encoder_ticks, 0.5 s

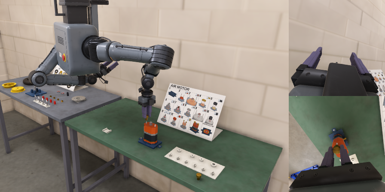R joints 96 63 -124 133 -66 -17 -119, 302 -289 1031, 0 0 -100, 100 9 0, 23. L joints -52 -6 1 138 -7 35 -4, 328 233 1246, 86 0 51, 0 -100 0, 94. Torso joints 588. Base. Camera -401 -1396 1640, 49 80 -35, 85 -52 2
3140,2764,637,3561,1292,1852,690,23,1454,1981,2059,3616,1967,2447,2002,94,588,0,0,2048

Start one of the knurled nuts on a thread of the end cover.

3131,2762,635,3552,1302,1848,682,0,1455,1981,2059,3616,1967,2447,2003,94,588,0,0,2048
